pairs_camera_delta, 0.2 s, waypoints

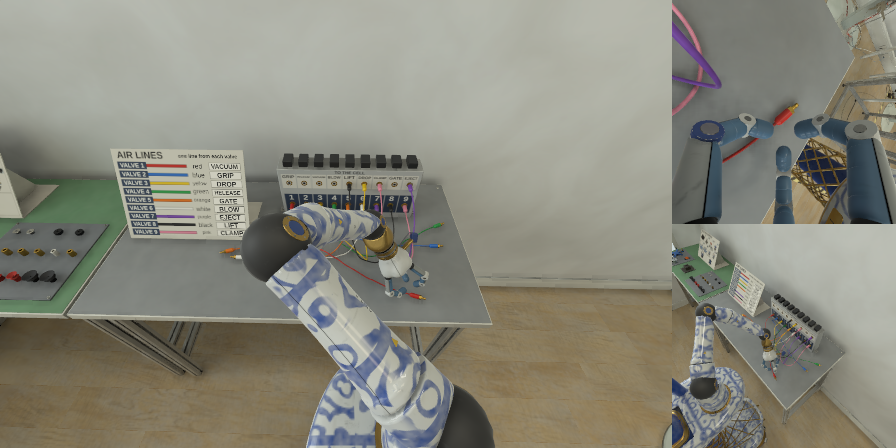R 211 177 781, 51 70 50, 10 53 -84, 27, tips 0 -21 133, 19 10 132, -19 11 133. Base. Head 0 48. Camera 1595, 0 -67 -74

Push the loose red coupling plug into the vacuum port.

position x=+17 y=+17 z=+9 rotation rx=+0.1 ry=-0.2 rz=-0.2 index index_x=+1 index_y=+1 index_z=+0 middle middle_x=+0 middle_y=-1 middle_z=+0 | base forward=+0 left=+0 turn_left=+0.0
